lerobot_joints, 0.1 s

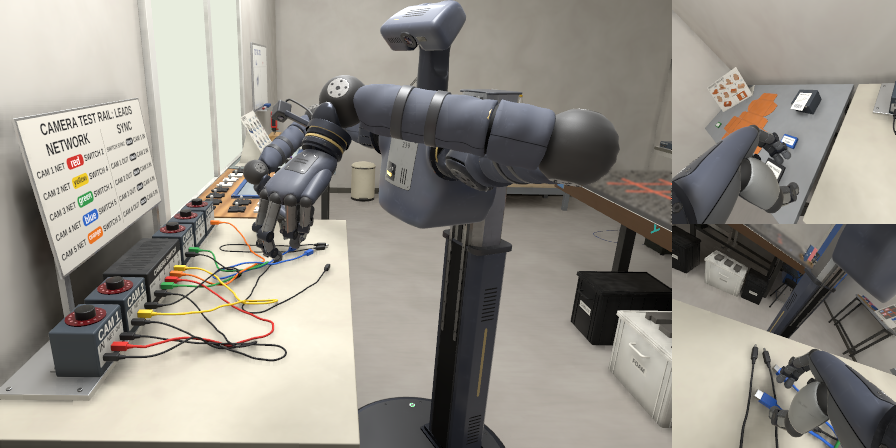R joints 94 82 -121 114 -65 80 69, 280 -354 47, -5 -5 -100, -72 69 0, 33, tips 15 23 124, 24 71 126, 6 71 126, -10 40 66, -21 39 60. L joints 130 72 -114 120 -109 87 -98, 496 361 300, 5 -6 -100, -82 -58 0, 33, tips 15 -22 124, 23 -71 125, 6 -71 125, -10 -40 66, -22 -39 59. Torso joints 679. Base. Camera 661 995 544, -34 -89 -31, -93 35 1
{"right_j1.pos": 93.6, "right_j2.pos": 82.1, "right_j3.pos": -120.5, "right_j4.pos": 114.4, "right_j5.pos": -65.3, "right_j6.pos": 80.1, "right_j7.pos": 68.5, "right_grip.pos": 35, "right_thumb_x.pos": 15.2, "right_thumb_y.pos": 22.5, "right_thumb_z.pos": 124.2, "right_index_x.pos": 24.2, "right_index_y.pos": 70.8, "right_index_z.pos": 125.6, "right_middle_x.pos": 6.4, "right_middle_y.pos": 71.1, "right_middle_z.pos": 125.8, "right_ring_x.pos": -9.8, "right_ring_y.pos": 40.3, "right_ring_z.pos": 65.9, "right_little_x.pos": -21.0, "right_little_y.pos": 39.0, "right_little_z.pos": 59.8, "left_j1.pos": 130.0, "left_j2.pos": 72.1, "left_j3.pos": -113.5, "left_j4.pos": 119.8, "left_j5.pos": -108.7, "left_j6.pos": 87.2, "left_j7.pos": -98.4, "left_grip.pos": 35, "left_thumb_x.pos": 14.9, "left_thumb_y.pos": -22.4, "left_thumb_z.pos": 124.2, "left_index_x.pos": 23.3, "left_index_y.pos": -70.8, "left_index_z.pos": 125.0, "left_middle_x.pos": 6.1, "left_middle_y.pos": -71.0, "left_middle_z.pos": 125.4, "left_ring_x.pos": -9.8, "left_ring_y.pos": -40.0, "left_ring_z.pos": 66.0, "left_little_x.pos": -21.5, "left_little_y.pos": -39.5, "left_little_z.pos": 59.3, "t1.pos": 678.9, "forward.pos": 0.0, "left.pos": 0.0, "turn_left.pos": 0.0}

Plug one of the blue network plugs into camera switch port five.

{"right_j1.pos": 93.0, "right_j2.pos": 81.8, "right_j3.pos": -120.7, "right_j4.pos": 114.0, "right_j5.pos": -65.5, "right_j6.pos": 79.3, "right_j7.pos": 68.3, "right_grip.pos": 35, "right_thumb_x.pos": 15.4, "right_thumb_y.pos": 22.8, "right_thumb_z.pos": 124.1, "right_index_x.pos": 24.2, "right_index_y.pos": 70.3, "right_index_z.pos": 125.5, "right_middle_x.pos": 6.4, "right_middle_y.pos": 70.7, "right_middle_z.pos": 125.7, "right_ring_x.pos": -9.8, "right_ring_y.pos": 40.5, "right_ring_z.pos": 65.6, "right_little_x.pos": -21.1, "right_little_y.pos": 39.1, "right_little_z.pos": 59.5, "left_j1.pos": 130.0, "left_j2.pos": 72.1, "left_j3.pos": -113.5, "left_j4.pos": 119.8, "left_j5.pos": -108.7, "left_j6.pos": 87.2, "left_j7.pos": -98.4, "left_grip.pos": 35, "left_thumb_x.pos": 15.1, "left_thumb_y.pos": -22.5, "left_thumb_z.pos": 124.8, "left_index_x.pos": 23.5, "left_index_y.pos": -70.2, "left_index_z.pos": 125.2, "left_middle_x.pos": 6.5, "left_middle_y.pos": -70.9, "left_middle_z.pos": 125.2, "left_ring_x.pos": -9.9, "left_ring_y.pos": -40.1, "left_ring_z.pos": 65.6, "left_little_x.pos": -21.0, "left_little_y.pos": -39.6, "left_little_z.pos": 58.4, "t1.pos": 679.0, "forward.pos": 0.0, "left.pos": 0.0, "turn_left.pos": 0.0}
